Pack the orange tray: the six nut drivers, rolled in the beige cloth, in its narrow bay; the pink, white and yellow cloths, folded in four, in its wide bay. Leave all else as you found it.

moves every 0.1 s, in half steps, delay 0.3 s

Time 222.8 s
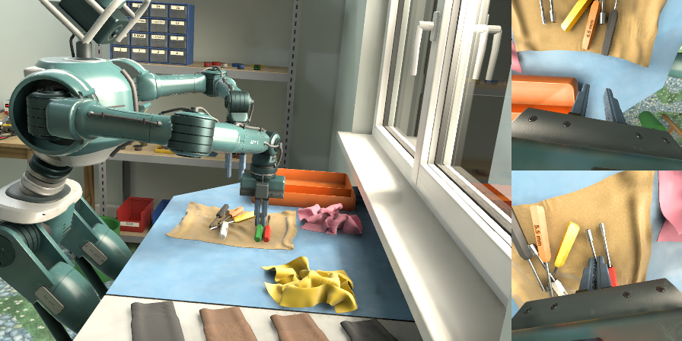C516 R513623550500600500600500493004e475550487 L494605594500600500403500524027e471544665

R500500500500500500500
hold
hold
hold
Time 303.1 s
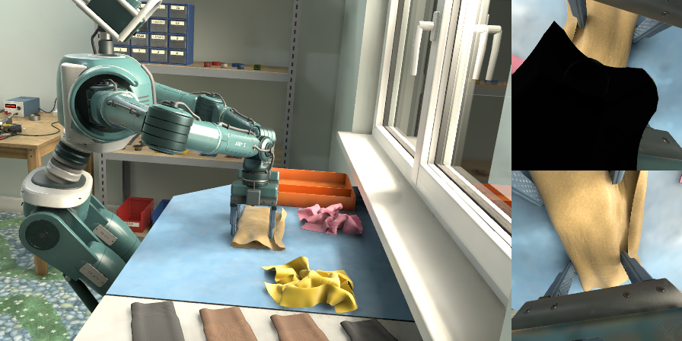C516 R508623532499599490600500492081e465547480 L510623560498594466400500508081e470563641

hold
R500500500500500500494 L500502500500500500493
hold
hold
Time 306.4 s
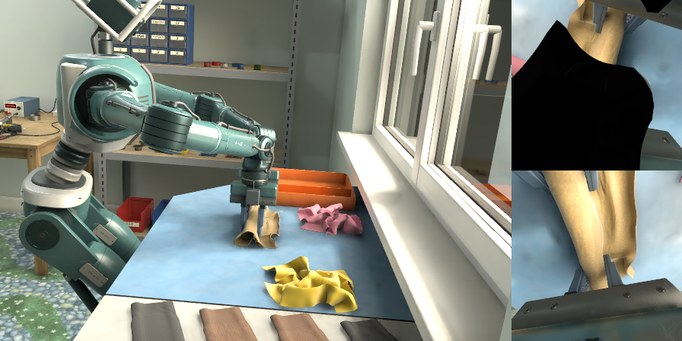C516 R507623533499599490600500492026e464547480 L510622560498594466400501508029e470563641

L501510502500498500490
L501510502501498502500
hold
hold
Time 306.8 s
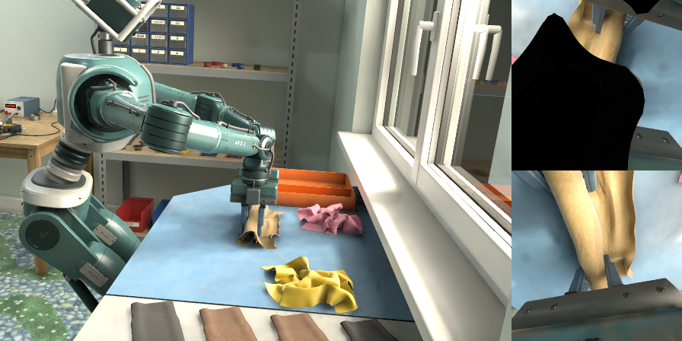C516 R507622532499599490600500492026e465547480 L510622560498594466400501509027e470563641

hold
R502502499 L501506502
R502498499 L501500502
R502492499 L501494502
R500488500 L501492502501500502490
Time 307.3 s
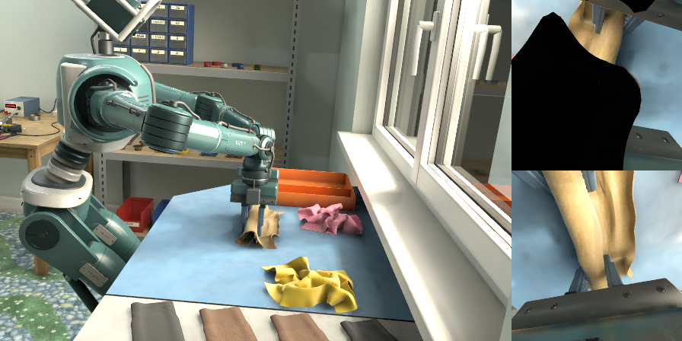C516 R507622532499599490600500492026e465547480 L510621560498594466400501508027e470563641

R494486499 L501488502501500502490
R496482498 L497482500500500500490
R497482500500498500490 L500484500500498500490
R503482500500498500490 L500484500
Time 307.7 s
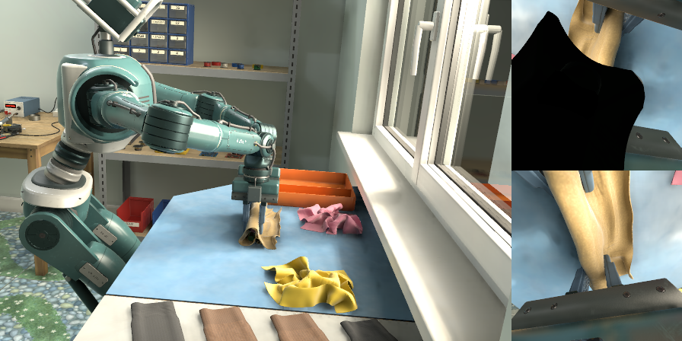C516 R508620532499599490600500491024e465546480 L510620560497594466400500509024e471562641

R500482500500498500490 L500482500
R500484500500500500490 L500484500
R498486501 L500486500
R498486501 L500488500
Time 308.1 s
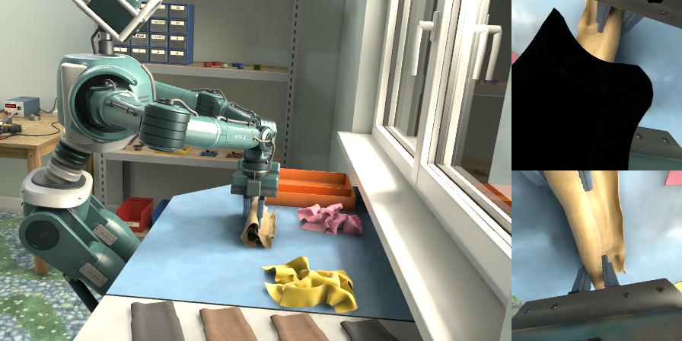C516 R508617532499599490600500492019e463546479 L510617560497594466400500508022e471560641

R500492500500498500500 L500492500
hold
hold
hold
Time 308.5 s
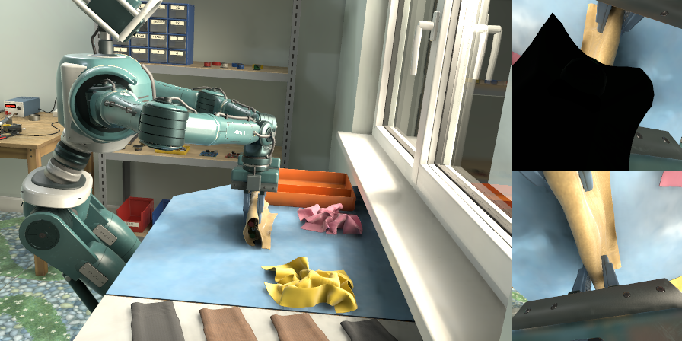C516 R508614532499599490600500492019e463545479 L510613560497594466400500508022e471559642

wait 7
R500496503 L500498500
R502486503500496500500 L501486504500496500500
R508472507500490500500 L500474507500492500500
R509468508500488500500 L499470508499490498500
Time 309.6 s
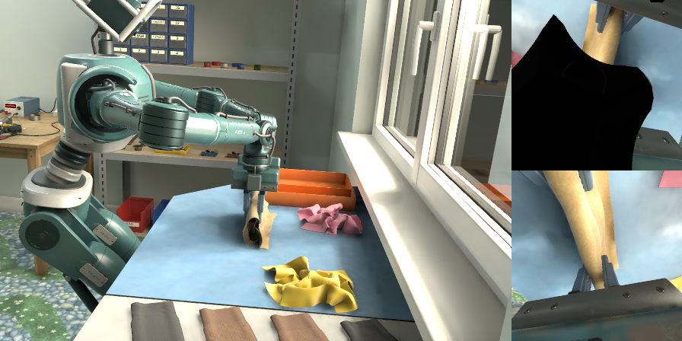C516 R508614532499599490600500492019e463545479 L510613560497594466400500508022e471559642

R511472512500486500500 L500472510500488500500
R518476514500482500500 L502476513500484500500
R523480517500478500500 L504482515500478500500e504480522
R526484521500474500500 L503484518500474500500
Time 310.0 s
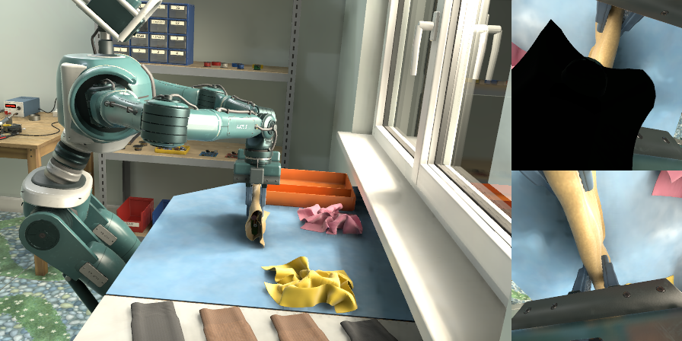C516 R509609533500599489600500497019e464544480 L510609561499594466400500502022e472556644

R530484523500472500500 L505484519500472500500
R533484523500470500500e527488525 L506486518500472500500
R534486525500468500500e524484525 L506486518500470500500
R535490526500468500500 L506488518500470500500
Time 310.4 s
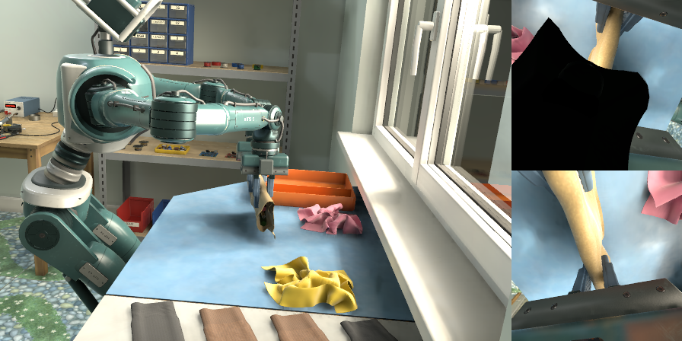C516 R514605537501599489599500513019e468542483 L510604565505594466401500486022e473553649

R535490526500468500500 L507490520500470500500
R536490528502470499500 L508490517500470500500
R536492528500468497500 L509494516500468500500
R537494529499468498500 L511496514500468500500
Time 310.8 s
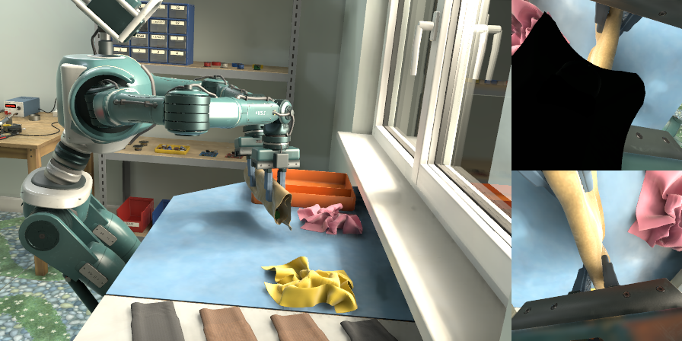C516 R522602543503599490593501536019e474540489 L512602568512594468407500464022e473550654

R539494531500468500500 L511496514500468500500
R537494532500468500500 L512494516500468500500
R537496532500468497500 L512496513501468502500e498484501
R537496532500468497500 L512498513501468502500
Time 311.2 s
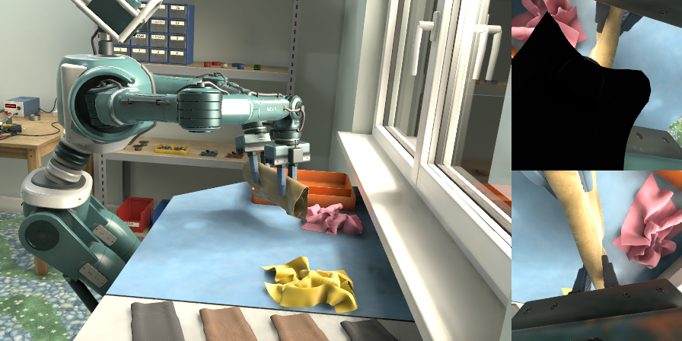C516 R529601548506599491584500555019e479539495 L514600571519594471416500445022e473548656

R534496532500470500500 L514498512500470500500
R534498532500470500500 L514500512500470500500
R533500533499470498500 L514498512500470500490
R530502533499472498500 L514500512500472500490
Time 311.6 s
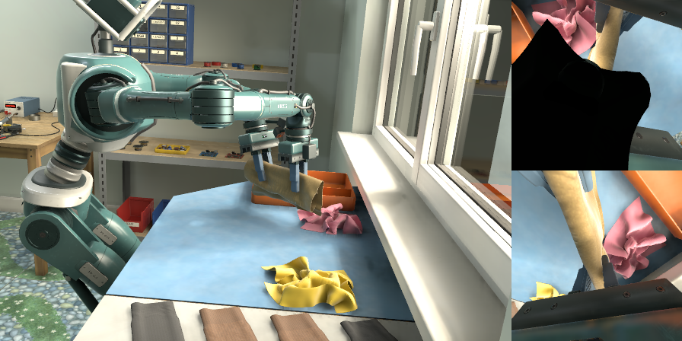C516 R538599557508599493565500576019e485538503 L517599575526594477434500425022e473546655

R531500534502472499500 L516500511500472500490
R531500534502472499500 L516500511500472500500
R528502534499474498500 L514502512500472500500
R527502535499476498500 L514502512500474500500
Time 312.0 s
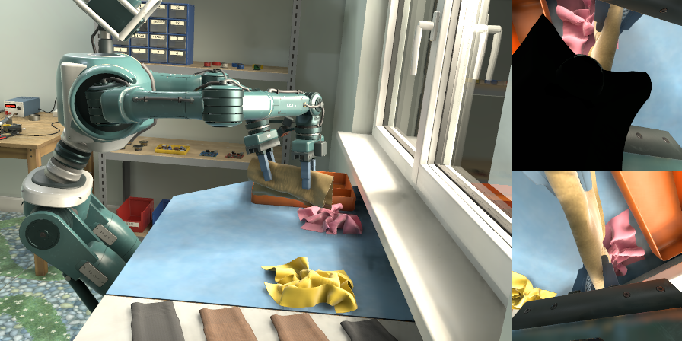C516 R545600564509599495547501588019e489539511 L520599577530594483452500412020e473545654

R527502535500476497500 L514502515501476502500
R525504539500478497500 L515504519501476502500
R524506545499478498500 L514508525500478500500e500492503
R521508547500482500500e508502554 L511508532500480500500e501498512
